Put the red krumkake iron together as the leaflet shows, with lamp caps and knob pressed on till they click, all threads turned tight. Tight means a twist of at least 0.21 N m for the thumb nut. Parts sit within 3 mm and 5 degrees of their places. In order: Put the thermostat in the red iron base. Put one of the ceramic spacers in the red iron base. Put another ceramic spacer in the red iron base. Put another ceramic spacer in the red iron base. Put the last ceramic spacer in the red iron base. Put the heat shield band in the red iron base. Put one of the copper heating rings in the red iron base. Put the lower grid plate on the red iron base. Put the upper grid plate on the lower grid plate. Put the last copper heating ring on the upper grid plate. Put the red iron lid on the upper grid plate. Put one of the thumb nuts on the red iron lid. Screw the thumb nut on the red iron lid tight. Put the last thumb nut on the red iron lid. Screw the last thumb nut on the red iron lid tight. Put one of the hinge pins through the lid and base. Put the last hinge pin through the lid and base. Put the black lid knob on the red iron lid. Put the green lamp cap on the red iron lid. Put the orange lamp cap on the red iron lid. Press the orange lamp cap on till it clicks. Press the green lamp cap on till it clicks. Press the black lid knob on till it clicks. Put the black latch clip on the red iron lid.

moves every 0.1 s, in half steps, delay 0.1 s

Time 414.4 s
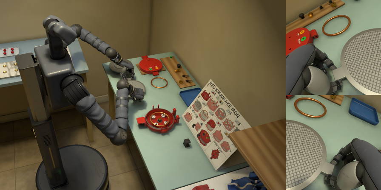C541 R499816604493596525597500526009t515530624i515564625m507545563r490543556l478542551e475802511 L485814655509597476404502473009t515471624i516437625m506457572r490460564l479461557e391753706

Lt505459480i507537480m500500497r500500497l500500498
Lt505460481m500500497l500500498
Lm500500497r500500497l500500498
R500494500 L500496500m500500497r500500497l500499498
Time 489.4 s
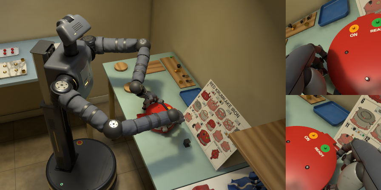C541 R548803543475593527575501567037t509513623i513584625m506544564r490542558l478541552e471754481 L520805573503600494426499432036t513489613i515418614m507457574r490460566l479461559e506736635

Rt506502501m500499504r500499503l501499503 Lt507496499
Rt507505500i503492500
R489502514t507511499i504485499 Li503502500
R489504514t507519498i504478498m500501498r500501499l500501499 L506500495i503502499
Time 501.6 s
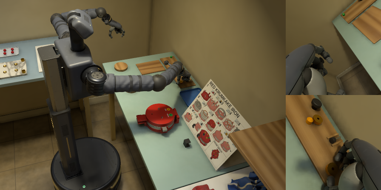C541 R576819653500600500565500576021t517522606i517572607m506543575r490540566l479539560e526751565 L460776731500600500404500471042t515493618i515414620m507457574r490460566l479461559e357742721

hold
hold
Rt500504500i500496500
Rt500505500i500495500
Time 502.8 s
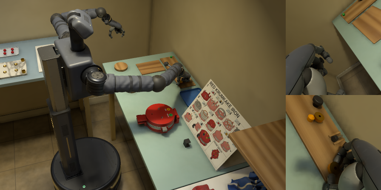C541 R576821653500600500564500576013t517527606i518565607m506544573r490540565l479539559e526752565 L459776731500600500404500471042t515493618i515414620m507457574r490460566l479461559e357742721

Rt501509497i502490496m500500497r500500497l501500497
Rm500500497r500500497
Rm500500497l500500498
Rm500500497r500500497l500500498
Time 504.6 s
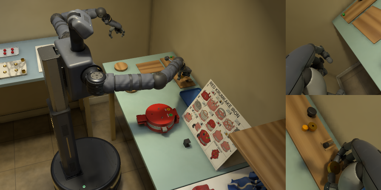C541 R576809653500600500565500576012t518528606i518565607m506545563r490543556l478542550e527745563 L460776731500600500404500471042t515493618i515414620m507457574r490460566l479461559e357742721

B500500473
R501500496 L502500498 B500500454
R504500493 L505498495 B500500442
L505498495 B500500439
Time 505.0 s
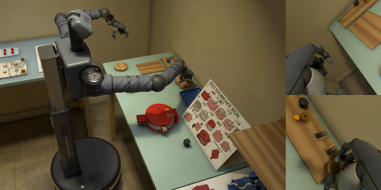C541 R580809641500600500570500572012t518528606i518565607m506545563r490543556l478542550e525745554 L469776727501600500402501478042t515493618i515414620m507457574r490460566l479461559e367742724

R500500498 B500500443
B500500454
B500500471
R498498504 L496500502
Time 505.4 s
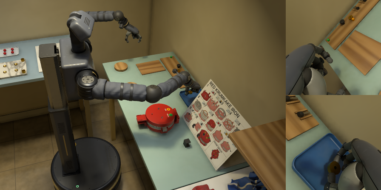C541 R587810609500600500581500559012t517528606i518565607m506545563r490543556l478542550e517745534 L492776713500600500400500495042t515493618i515414620m507457574r490460566l479461559e390742729

R498498506 L496500504
hold
hold
hold
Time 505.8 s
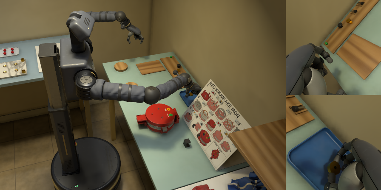C541 R587809607500600500582500557012t517528606i518565607m506545563r490543556l478542550e516745532 L494776712500600500400500497042t515493618i515414620m507457574r490460566l479461559e392742729

hold
hold
hold
R496478498500498500500
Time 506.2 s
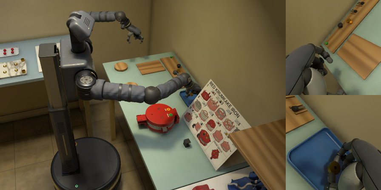C541 R587809607500600500582500557012t517528606i518565607m506545563r490543556l478542550e516745533 L494776712500600500400500497042t515493618i515414620m507457574r490460566l479461559e392742729

R494460494500492500500
R484464486500482500500
R471482479500472500500
R465492475500464500500
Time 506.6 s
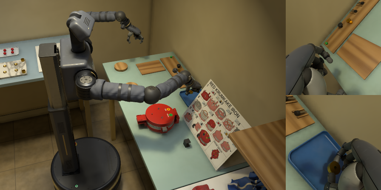C541 R584803605500600500576500565012t517528606i518565607m506545563r490543556l478542550e516743526 L494776712500600500400500497042t515493618i515414620m507457574r490460566l479461559e392742729

R465496473500462500500
R465498473500462502500
R465496475500462502500
R463496475500462500500e491508466
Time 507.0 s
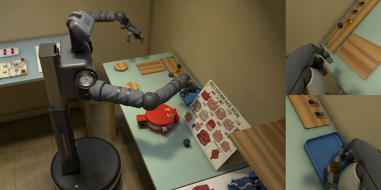C541 R578802600500600500558500581012t517528606i518565607m506545563r490543556l478542550e514745519 L494776712500600500400500497042t515493618i515414620m507457574r490460566l479461559e392742729

R463498473500462500500e491506468
R465498473500462500500e491508472
R465496475500462502500
R465496475500464502500
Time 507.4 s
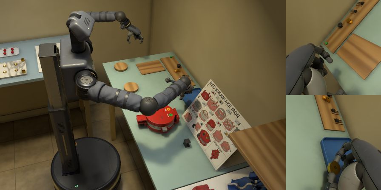C541 R569802594500600500530500595012t517528606i518565607m506545563r490543556l478542550e512747511 L494776712500600500400500497042t515493618i515414620m507457574r490460566l479461559e392742729

R465498473500464500500
R463496475500462500500
R465496475500462500500
R465498475500462502500
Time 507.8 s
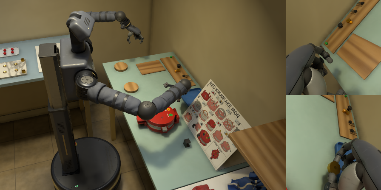C541 R562801589500600500506500600012t517528606i518565607m506545563r490543556l478542550e510749507 L494776712500600500400500497042t515493618i515414620m507457574r490460566l479461559e392742729

R465496473500462502500
R465496473500462500500e494498486
R463496475500462500500e498496492
R463496475498464502500e496498492
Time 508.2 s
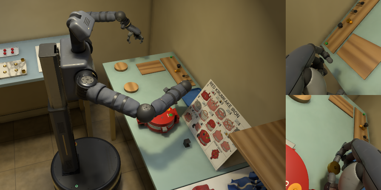C541 R554800583501600500474500597012t517528606i518565607m506545563r490543556l478542550e509750504 L494776712500600500400500497042t515493618i515414620m507457574r490460566l479461559e392742729

R465498473498464502500e496500492
R465498473500462500500e496498490
R465498475500462500500
R465496475500462500500
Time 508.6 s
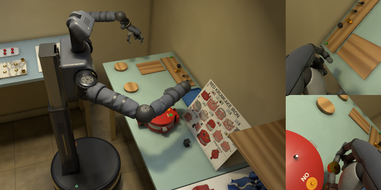C541 R546800578501600500448500586012t517528606i518565607m506545563r490543556l478542550e508750502 L494776712500600500400500497042t515493618i515414620m507457574r490460566l479461559e392742729

R465496475500462500500
R463496473498464502500
R463498475498464502500
R467498477500464500500
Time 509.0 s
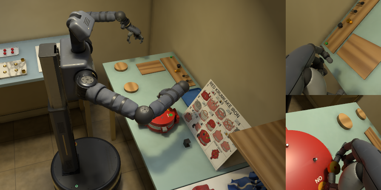C541 R538799572500600500427500568012t517528606i518565607m506545563r490543556l478542550e507750500 L494776712500600500400500497042t515493618i515414620m507457574r490460566l479461559e392742729

R471496479500468500500
R477496483500476500500
R484498489500484502500
hold
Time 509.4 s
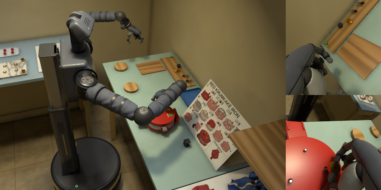C541 R533799568501600500415500552012t517528606i518565607m506545563r490543556l478542550e506750499 L494776712500600500400500497042t515493618i515414620m507457574r490460566l479461559e392742729

R498500498498498500500
hold
R500498500500500500500
R500500500
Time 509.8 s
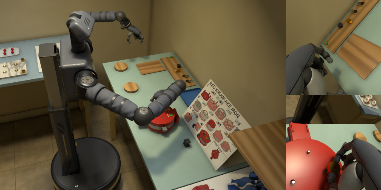C541 R532799568500600500413500549012t517528606i518565607m506545563r490543556l478542550e506750499 L494776712500600500400500497042t515493618i515414620m507457574r490460566l479461559e392742729

R502504500
R502508502
R502510502
R500512500e500498500
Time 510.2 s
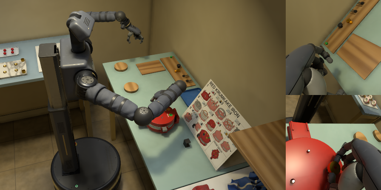C541 R532800568500600500413500549012t517528606i518565607m506545563r490543556l478542550e506751499 L494776712500600500400500497042t515493618i515414620m507457574r490460566l479461559e392742729

R500512500
R500510500
R500508500
hold
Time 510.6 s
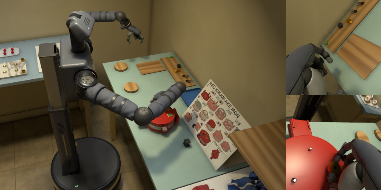C541 R532802568500600500413500549012t518528606i518565607m506545563r490543556l478542550e506751500 L494776712500600500400500497042t515493618i515414620m507457574r490460566l479461559e392742729

hold
R500500500500542500500
R500502500500584500500
R500502496500600500500t499507497i501491497e448494422
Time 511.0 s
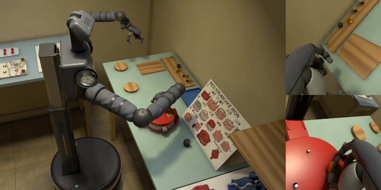C541 R532802568500600500425500566012t517528606i518565607m506545563r490543556l478542550e505751497 L494776712500600500400500497042t515493618i515414620m507457574r490460566l479461559e392742729

R500500496502602500500
R500500498500602500500
R502502498500600500500t501506497
R502502496502592498500e457482457
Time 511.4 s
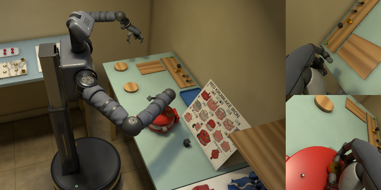C541 R533802567500600499499501600012t516528606i518565608m506545563r490543556l478542550e491749479 L494776712500600500400500497042t515493618i515414620m507457574r490460566l479461559e392742729

R500500496502584498500
R500502496500580500500
R500502498500578502500
R500502498500578500500
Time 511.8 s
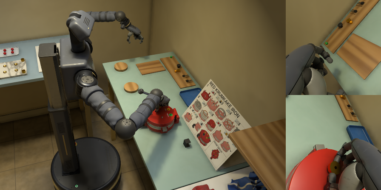C541 R532802567500600500550500587012t517529606i518565608m506545563r490543556l478542550e486747475 L494776712500600500400500497042t515493618i515414620m507457574r490460566l479461559e392742729

R498502498500584500500
R498502498500590500500
R500502498500596500500
R500502498500600500500
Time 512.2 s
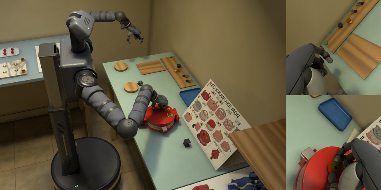C541 R532802567500600500595500533012t517529606i518565608m506545563r490543556l478542550e491750479 L494776712500600500400500497042t515493618i515414620m507457574r490460566l479461559e392742729

R500500498500602500500e562522572
R500502498500602500500
R500502500498602502500e561514592
R498502500498602502500e559480594
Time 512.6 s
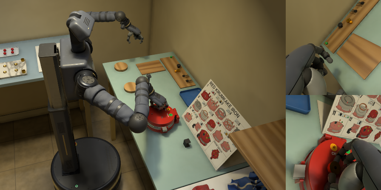C541 R532802567500600501591500459012t517528606i518565608m506545563r490543556l478542550e503755496 L494776712500600500400500497042t515493618i515414620m507457574r490460566l479461559e392742729

R500502500498602502500e553446588
R500502500500602502500t500505498i501492496e543428583
R500500500500578500500t500503499i500496499e526444557 Le500498500
R500500498500538500500t501500500i500500501
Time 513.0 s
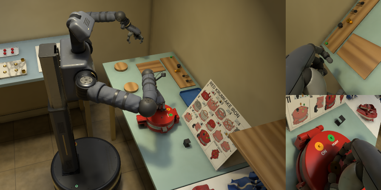C541 R532802567501600500549500413012t517528606i518565607m506545563r490543556l478542550e511745509 L494776712500600500400500497042t515493618i515414620m507457574r490460566l479461559e393743729

Rt500498500i500501500
R500502498500500502500t500497499i500503499
Rt499497499
Ri500502500
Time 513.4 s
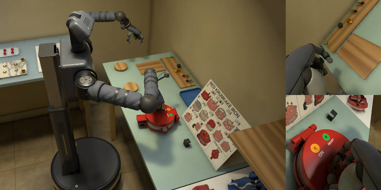C541 R532802567500600500541500409016t517526606i517567607m506545563r490543556l478542550e513742513 L494776712500600500400500497042t515493618i515414620m507457574r490460566l479461559e392742729

hold
Ri500501500m500499502r500499501l500499501
R500500500500472500500t501500501m500499505r500499502l501497503e498482486
R502500498500430500500m500499506r500498506l500499504
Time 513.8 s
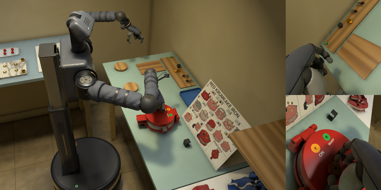C541 R532803567500600500543500410018t516524606i517569608m506545564r490543556l478541551e513742513 L494776712500600500400500497042t515493618i515414620m507457574r490460566l479461559e392742729

R502498496500404500500m500500506r500499504l501499503e474468437
R500500496502396500500m500500506r500499507l501500506
R500500498502394500500m500499505r500499505
R502500498500394500500r500499503e441490406
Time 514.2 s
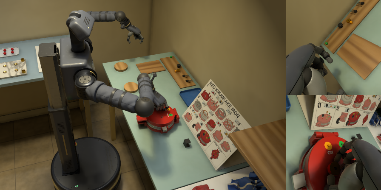C541 R532803567499600500595501468017t517524607i517569607m506544572r490541564l479539558e505736496 L494776712500600500400500497042t515493618i515414620m507457574r490460566l479461559e392741729

R502498500500394500500r500500501l500500501
R502498502502394500500r500500501e431492416
R502498500502400500500l500500501
R502500500502412500500m500500501
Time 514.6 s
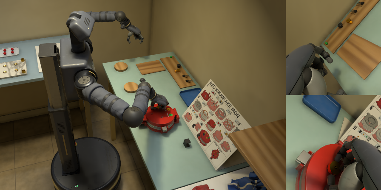C541 R532803567499600499594501535017t517524607i517569607m506543573r490540565l479539559e495735482 L494776712500600500400500497042t515493618i515414620m507457574r490460566l479461559e392742729

R502500500502420500500
R504500500502426500500
R504500500502432500500
R502498500500434500500
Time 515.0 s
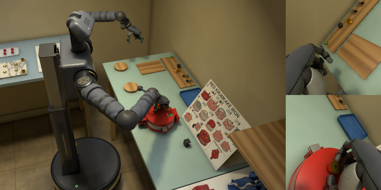C541 R533803567500600500554501584017t517524607i517569607m506543574r490540566l479539560e488734476 L494776712500600500400500497042t515493618i515414620m507457574r490460566l479461559e392742729

R502500502500432500500
R500500502500428500500e516530511
R500500502502426500500e523546517
R498500502502414500500
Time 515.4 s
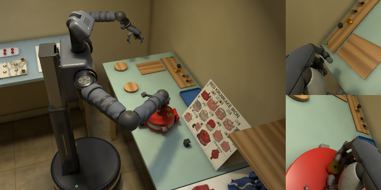C541 R533803567500600499512501599017t517524607i517569607m506543574r490540566l479539560e490736478 L494776712500600500400500497042t515493618i515414620m507457574r490460566l479461559e392742729

R498500502500402500500
R498500504500396500500
R500500504500394500500e554510572
R498500502500392500500
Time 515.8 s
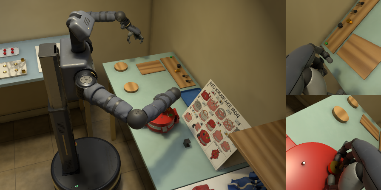C541 R533803568500600500436500577017t517524607i517569607m506543574r490540566l479539560e502743491 L494776712500600500400500497042t515493618i515414620m507457574r490460566l479461559e392742729

R498500500500392498500e549494583
R498500500498394498500e543486583
R498498500498394498500
R498500498498394498500e528488571
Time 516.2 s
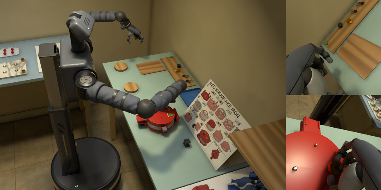C541 R532802568500600501402500518017t517524607i517569607m506543574r490540566l479539560e509742504 L494776712500600500400500497042t515493618i515414620m507457574r490460566l479461559e392742729

R500502498498396498500e522470563 Le500500500
R500500498498430498500e513468544
R500498498498472500500
hold
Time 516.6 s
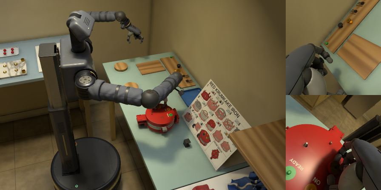C541 R532802568500600500409500459017t517524607i517569607m506543574r490540566l479539560e514738517 L494776712500600500400500497042t515493618i515414620m507457574r490460566l479461559e392742729

Rt500503500i500498501
Rt500505500i500495501
Ri500495500
Ri500494500
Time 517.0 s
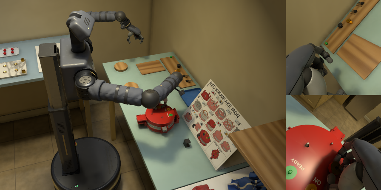C541 R532803567500600500409500459013t517527607i517567608m506543574r490540566l479539560e514738517 L494776712500600500400500497042t515493618i515414620m507457574r490460566l479461559e392742729

Rt500500499i501497498m500500499
Rt500503498i501495497m500500497r500500497l500500498
R500500500500502500500t501507497i502493496l501500497
R500500500500534500500i501493497m500500497r500500497
R502500502500576500500t501508497i501492497m500500497r500500497l501501497e487504460
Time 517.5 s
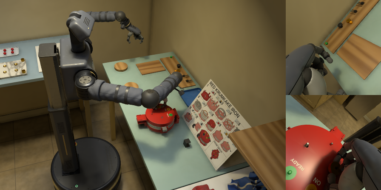C541 R532803568500600500408500462012t517528606i518565608m506543572r490540563l479539557e514738516 L494776712500600500400500497042t515493618i515414620m507457574r490460566l479461559e392742729

R502500500500600500500m500500497r500500497
R502498500500606500500m500500497l500500498
R502500500502606500500m500500497r500500497l500500498e466502423
R502500500502606500500
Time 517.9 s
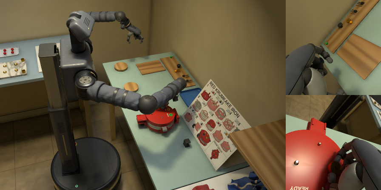C541 R532803568500600500403500524011t517528606i517565608m506543568r490540561l479540555e510740506 L494776712500600500400500497042t515493618i515414620m507457574r490460566l479461559e392742729

R502498498500606500500m500500497r500501497l500501498
R502500498500606500500e448494422
R504500498500606500500
R504500496502604500500m500501498r499501499l500501498e446480438
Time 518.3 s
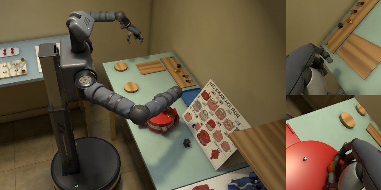C541 R532803567500600499448501585011t518528606i517565608m506543565r490541558l479541553e500739489 L494776712500600500400500497042t515493618i515414620m507457574r490460566l479461559e392742729

R502500498502592498500
R502500498500578498500e465468467
R502500498500572500500m500501499r500501499
R502500498500568500500
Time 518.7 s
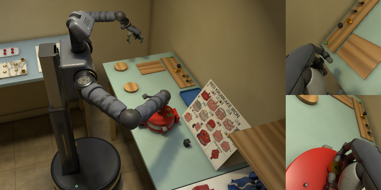C541 R533803567500600500514500599011t518529606i517565608m506544563r490542557l478542551e491734479 L494776712500600500400500497042t515493618i515414620m507457574r490460566l479461559e392742729

R500500498500564500500e490472494
R500500498500562500500
R500500498500564502500
R500500498500570502500
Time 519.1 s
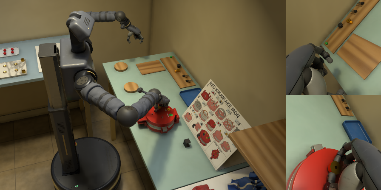C541 R532803567500600500558500582012t518528606i517565608m506545563r490542556l478542551e488729477 L494776712500600500400500497042t515493618i515414620m507457574r490460566l479461559e392742729

R500500498500576500500
R500500498500584498500
R500500498500596500500e552498556
R500500500500604500500
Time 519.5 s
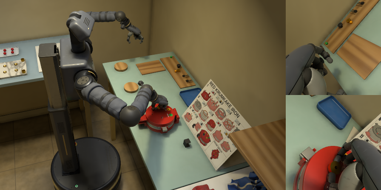C541 R532803567500600500592500539012t518529606i517565608m506545563r490542556l478542551e493731481 L494776712500600500400500497042t515493618i515414620m507457574r490460566l479461559e392742729

R500500500500606500500e565496588
R500500500500606500500
R500500498500608500500e551508590
R498500498498608500500
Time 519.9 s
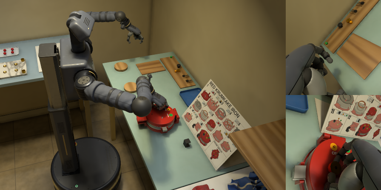C541 R532803567500600501593500464012t518528606i517565608m506545563r490542556l478542551e505731498 L494776712500600500400500497042t515493618i515414620m507457574r490460566l479461559e392742729

R498500500498606502500e533486587
R498500500500584502500t500503499i501496499e520466571
R498498500500542500500t500500501i500499500
Rt500498500i500501500
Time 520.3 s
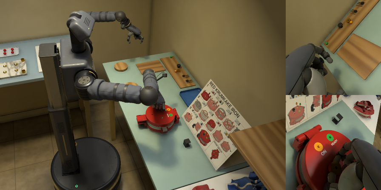C541 R532803567500600500546500411012t517528606i517565608m506545563r490542556l478542551e512729515 L494776712500600500400500497042t515493618i515414620m507457574r490460566l479461559e392742729

Rt500497500i500502499
Rt500496500i500502499
Rt500498500
Ri500502500m500499502r500499501l500499501
